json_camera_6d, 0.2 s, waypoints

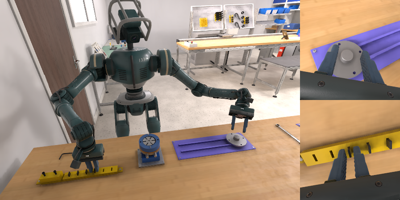R -244 299 656, 4 88 48, -99 9 -9, 15. L 458 149 781, -36 86 -36, -88 -19 43, 42. Base. Camera 604, -4 -87 -48
{"right": {"position": [-0.244, 0.299, 0.656], "rotation": [0.126, 0.471, -0.873, -0.991, 0.091, -0.094], "gripper": 0.015}, "left": {"position": [0.458, 0.149, 0.781], "rotation": [-0.301, -0.473, -0.828, -0.885, -0.186, 0.428], "gripper": 0.042}, "base": [0.000, 0.000, 0.000]}

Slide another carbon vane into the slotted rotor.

{"right": {"position": [-0.244, 0.299, 0.656], "rotation": [0.126, 0.471, -0.873, -0.991, 0.092, -0.094], "gripper": 0.000}, "left": {"position": [0.458, 0.149, 0.780], "rotation": [-0.301, -0.472, -0.828, -0.884, -0.187, 0.428], "gripper": 0.042}, "base": [0.000, 0.000, 0.000]}
